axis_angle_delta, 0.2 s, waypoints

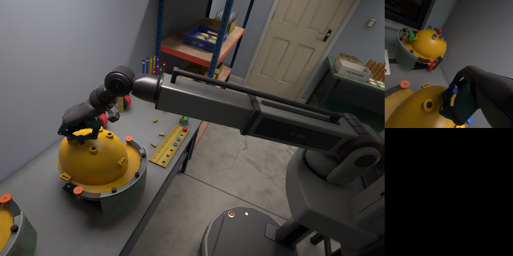R 797 343 286, 4 2 -100, 81 59 4, 1, tips 18 31 104, 19 63 105, 7 33 70, -8 28 64, -17 31 56. Base. Camera 395 671 782, 18 -74 -65, -91 -38 18

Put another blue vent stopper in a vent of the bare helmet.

position: -0.1 -0.2 -0.4; gripper: 0.0; thumb: 0.0 0.4 -0.3; index: 0.1 -0.5 -0.2; middle: 0.0 -0.1 0.1; ring: 0.0 0.0 -0.2; little: 0.0 0.0 0.1
base: 0.0 0.0 0.0
